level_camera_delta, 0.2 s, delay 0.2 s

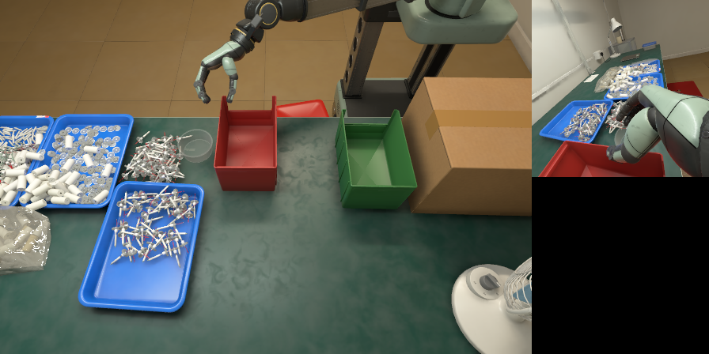R -129 580 576, -1 64 -77, -100 0 2, 44, tips 15 18 124, 21 76 126, 4 76 125, -12 76 121. Camera 759, -1 86 51, 100 1 0

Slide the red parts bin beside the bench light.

R499541483500500500488t500505500i500492500m500493500r500494500
